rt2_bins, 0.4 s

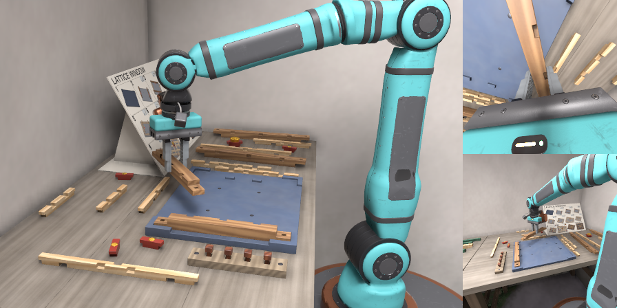R 585 99 891, 0 0 -100, 86 51 1, 28. Camera 398 1089 1264, 5 -95 -32, -100 -7 4

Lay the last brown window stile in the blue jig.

0 70 77 127 128 128 213 255
